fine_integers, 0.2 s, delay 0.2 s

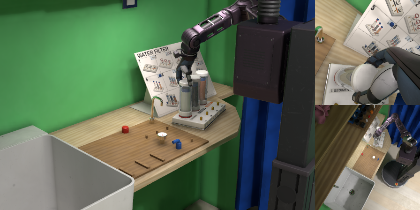R 459 -195 176, -30 5 -95, 86 -42 -30, 52, tips 12 7 104, 20 71 105, 5 71 105, -8 34 48, -18 35 43. Base. Camera -451 1211 733, 56 -75 -36, -80 -60 0
45878,-19485,17626,-24613,-15568,3426,5152,1245,712,10450,2042,7122,10501,490,7126,10530,-818,3423,4782,-1788,3485,4331,0,0,0

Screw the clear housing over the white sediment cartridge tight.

45896,-19501,17675,-24423,-15889,3474,5353,1243,491,10446,2039,7330,10502,490,7336,10529,-816,3338,4780,-1695,3415,4391,-15,-12,-3
